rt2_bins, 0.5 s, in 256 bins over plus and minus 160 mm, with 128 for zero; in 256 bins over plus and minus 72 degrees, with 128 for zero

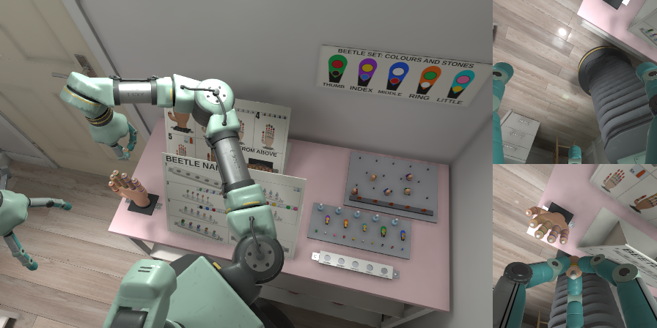R 524 -173 329, -1 -1 -100, -84 -54 1, 11, tips 0 -14 145, 11 6 146, -12 7 145. L 442 100 397, 0 0 -100, 0 -100 0, 142, tips 0 82 147, 71 -41 147, -71 -41 147. Base. Camera -131 -108 1149, 41 -28 -87, -68 -73 -8

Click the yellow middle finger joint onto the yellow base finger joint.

0 164 173 76 128 128 128 224 128 128 128 128 128 128 128 128 128 128 129 128 128 128 128 0 128 128 128 128 128 128 128 128 128 128 128 128
